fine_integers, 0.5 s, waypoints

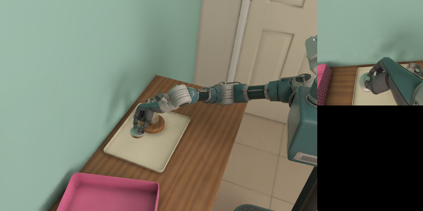R 671 84 139, 27 54 -79, 89 -45 -1, 4, tips 15 32 124, 16 58 125, 7 44 66, -10 40 58, -21 40 53. Base. Camera 326 916 1002, 23 -73 -64, -95 -31 1
67097,8443,13904,-22939,-14054,-7736,371,1512,3215,12395,1610,5758,12508,667,4413,6589,-970,4044,5781,-2127,3992,5252,0,0,0

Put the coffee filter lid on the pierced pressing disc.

66667,-989,19950,-23819,-12886,-8053,0,1595,4236,12054,1770,4729,12122,673,4517,6297,-1008,4132,5658,-2131,4127,5104,8,15,-2
